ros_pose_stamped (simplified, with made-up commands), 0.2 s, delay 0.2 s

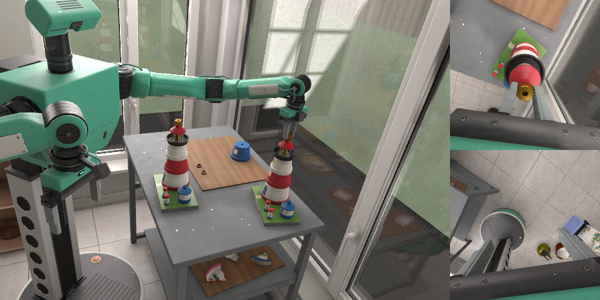R 413 -358 426, 0 0 -100, 0 -100 0, 110. L 721 469 334, 0 0 -100, 53 85 0, 26. Base. Camera 874 -804 945, -27 83 -50, 93 36 11
right_pose: {position: {x: 0.4134, y: -0.3585, z: 0.4265}, orientation: {x: -1.000, y: 0.000, z: 0.001, w: 0.000}}
right_gripper: {position: 0.1100}
left_pose: {position: {x: 0.7214, y: 0.4686, z: 0.3342}, orientation: {x: -0.275, y: -0.961, z: -0.002, w: 0.001}}
left_gripper: {position: 0.0257}
base: {forward: 0.0000, left: 0.0000, turn_left: 0.000}

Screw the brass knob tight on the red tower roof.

right_pose: {position: {x: 0.4131, y: -0.3584, z: 0.4266}, orientation: {x: -1.000, y: 0.000, z: 0.001, w: 0.000}}
left_pose: {position: {x: 0.7210, y: 0.4691, z: 0.3341}, orientation: {x: -0.643, y: -0.766, z: -0.002, w: 0.000}}
left_gripper: {position: 0.0217}
base: {forward: -0.0001, left: 0.0000, turn_left: 0.000}
